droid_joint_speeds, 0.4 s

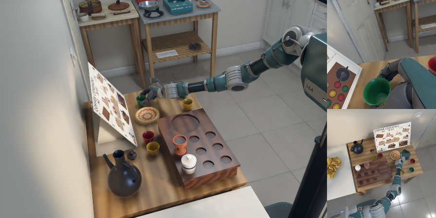R joints 21 36 4 45 -22 -30 130, 580 -658 886, 76 -16 -63, -21 -98 -1, 48, tips 15 13 124, 24 76 125, 6 76 125, -10 41 57, -21 40 52. Torso joints 848. Base. Camera 775 615 1836, -19 -76 -63, -96 28 -6

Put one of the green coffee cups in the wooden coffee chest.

[-0.26, 0.08, 0.05, 0.58, 0.29, -0.36, -0.17, 0.66, 0.000, 0.000, 0.000, 0.000, 0.000, 0.000, 0.000, 0.000, 0.000, 0.000, 0.000, 0.000, -0.001, 0.002, -0.002, 0.001, 0.000, 0.000, 0.000]
